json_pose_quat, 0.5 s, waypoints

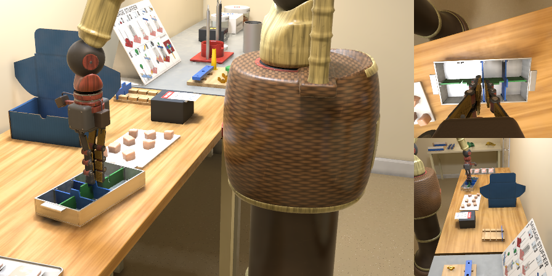R 480 266 67, 0 -1 -100, 37 93 -1, 8. Camera 51 1584 673, 11 -93 -35, -99 -13 1
{"arm": {"position": [0.480, 0.266, 0.067], "rotation": [0.001, 0.187, 0.982, -0.003], "gripper": 0.008}}

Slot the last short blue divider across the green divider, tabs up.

{"arm": {"position": [0.465, 0.186, 0.117], "rotation": [0.002, 0.264, 0.964, -0.002], "gripper": 0.009}}
